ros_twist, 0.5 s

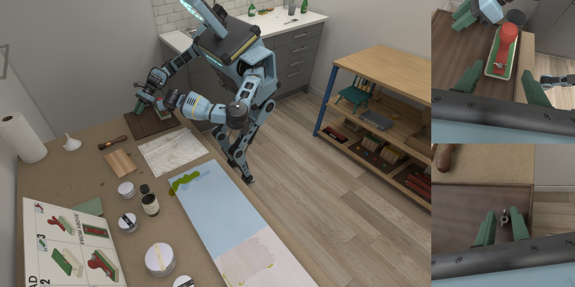R 648 -93 29, 74 21 -64, 28 -96 0, 25. L 520 60 101, -2 -77 -64, -100 4 -1, 66. Base. Camera 833 1173 845, -35 -65 -68, -86 51 -4

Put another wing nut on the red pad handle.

right_twist: {linear: {x: 0.001, y: 0.000, z: -0.008}, angular: {x: 0.00, y: 0.00, z: 0.00}}
right_gripper: {position: 0.000}
left_twist: {linear: {x: 0.000, y: 0.000, z: 0.000}, angular: {x: 0.00, y: 0.00, z: 0.00}}
left_gripper: {position: 0.066}
cmd_vel: {linear: {x: 0.000, y: 0.000}, angular: {z: 0.000}}
